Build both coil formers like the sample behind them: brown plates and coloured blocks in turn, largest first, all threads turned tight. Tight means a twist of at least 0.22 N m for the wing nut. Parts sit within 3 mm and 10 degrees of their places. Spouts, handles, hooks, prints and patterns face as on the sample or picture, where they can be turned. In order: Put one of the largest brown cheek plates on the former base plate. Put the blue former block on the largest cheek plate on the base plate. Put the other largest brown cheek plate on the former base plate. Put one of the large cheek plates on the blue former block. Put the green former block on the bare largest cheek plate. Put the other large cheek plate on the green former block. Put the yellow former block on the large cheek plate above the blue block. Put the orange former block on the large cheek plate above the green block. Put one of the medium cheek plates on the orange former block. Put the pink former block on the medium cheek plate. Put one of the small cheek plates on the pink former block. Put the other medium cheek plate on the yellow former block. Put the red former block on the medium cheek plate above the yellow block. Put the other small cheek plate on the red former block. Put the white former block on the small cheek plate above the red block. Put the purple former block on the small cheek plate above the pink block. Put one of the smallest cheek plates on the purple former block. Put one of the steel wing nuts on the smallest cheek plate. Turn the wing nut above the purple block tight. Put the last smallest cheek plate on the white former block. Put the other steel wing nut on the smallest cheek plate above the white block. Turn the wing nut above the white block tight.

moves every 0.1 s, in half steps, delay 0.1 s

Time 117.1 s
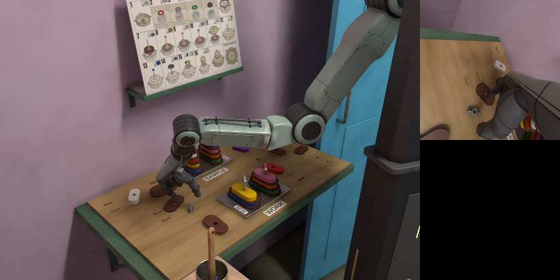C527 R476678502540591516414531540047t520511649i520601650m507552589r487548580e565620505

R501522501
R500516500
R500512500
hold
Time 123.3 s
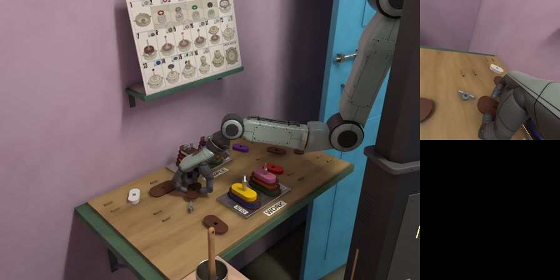C527 R483688516498599485401500510024t522526629i522585630m508553576r487550568e600634518

R501512501t501511496i502489496r500501500
Rt500504499i500496499
R500498500t500499500i500501500m500499501r501499501
Rr500499500
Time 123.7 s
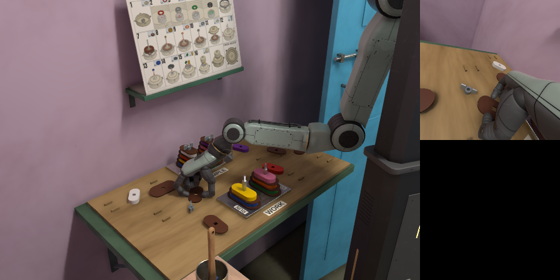C527 R484691516499599485400500509024t522526629i522585630m508554575r487551568e601634518

R500498500t500498500
Rt500497500i500503500m500499503r500499503
Ri499505501m500500507r500499506
Rm500499508r500498509
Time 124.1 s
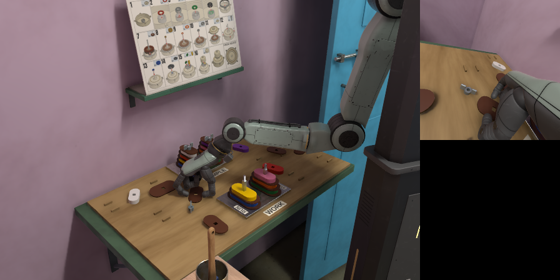C527 R484691516499599485400500509026t522525629i522586630m508553577r487550568e601634518

Rm500500507r500499507
R500500503m500500506r500499505
R500502506r500500503
R502502510m500500503
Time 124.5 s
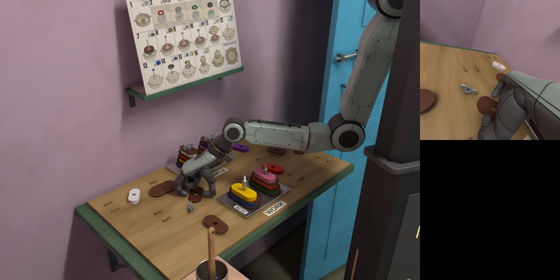C527 R484691516499599485400500509030t522523629i522590631m508552586r487548578e601634518

R502502513
R502504510
R502506507
hold
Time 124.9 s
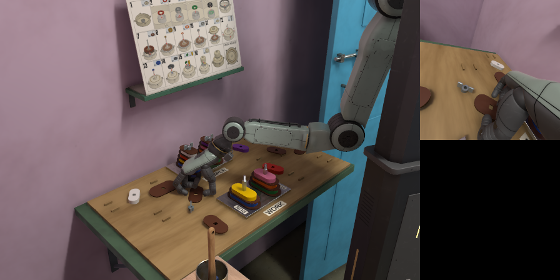C527 R484691518498599484400500509029t522523629i522590631m508552589r487548579e601634519

Rt499501499i500499499
R501506501t500504499i501495499
R501506501
R501502501t500504500i501495500
